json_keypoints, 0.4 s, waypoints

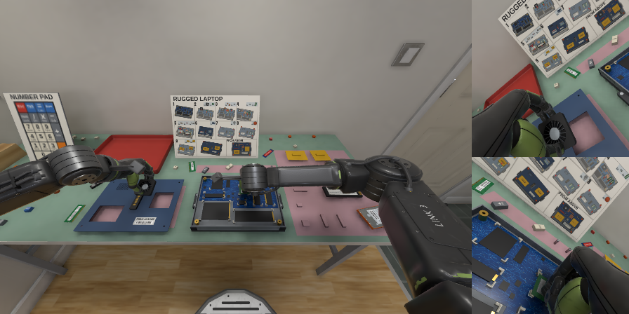R 478 -34 817, 2 0 -100, 100 -3 2, 0, tips 21 43 81, 18 42 122, 6 44 75, -10 40 66, -22 39 59. L 428 302 905, 0 0 -100, -100 0 0, 40, tips 15 -21 124, 23 -75 125, 6 -76 125, -10 -43 56, -22 -42 51. Base. Head 0 42. Camera 102 1 1323, 74 0 -67, 0 -100 0
{"right": {"points": [475.6, -34.0, 937.3, 468.5, -33.6, 817.1, 488.5, -34.1, 817.6], "thumb": [21.3, 43.2, 80.5], "index": [18.2, 42.2, 122.5], "middle": [5.9, 43.8, 74.8], "ring": [-10.3, 40.4, 66.0], "little": [-22.2, 38.9, 59.4]}, "left": {"points": [428.2, 302.4, 1025.4, 397.9, 302.4, 905.5, 457.8, 302.5, 905.4], "thumb": [14.7, -20.9, 124.5], "index": [23.5, -75.3, 125.3], "middle": [5.8, -76.4, 125.2], "ring": [-9.9, -42.9, 56.2], "little": [-21.8, -41.6, 50.8]}, "base": [0.0, 0.0, 0.000], "head": [0.000, 0.734]}

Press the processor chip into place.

{"right": {"points": [472.7, -33.2, 925.5, 462.5, -34.2, 805.5, 482.5, -34.7, 805.5], "thumb": [21.4, 44.5, 80.9], "index": [16.7, 50.5, 125.4], "middle": [5.9, 43.8, 74.6], "ring": [-10.3, 40.4, 65.9], "little": [-22.1, 38.9, 59.4]}, "left": {"points": [433.2, 293.2, 1023.4, 409.6, 294.5, 903.6, 454.2, 291.9, 903.1], "thumb": [21.4, -65.6, 104.7], "index": [20.8, -54.0, 119.4], "middle": [5.3, -58.0, 119.9], "ring": [-10.0, -43.2, 56.1], "little": [-21.5, -41.6, 50.7]}, "base": [0.0, 0.1, 0.000]}
